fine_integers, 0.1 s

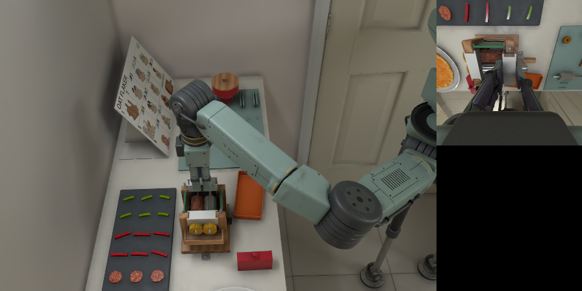R 750 -69 909, 0 0 -100, -17 -99 0, 22. Camera 781 600 1728, -8 -68 -73, -98 17 -5
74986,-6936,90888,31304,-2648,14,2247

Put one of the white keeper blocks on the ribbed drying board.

74844,-7606,94088,31319,-2605,46,1312
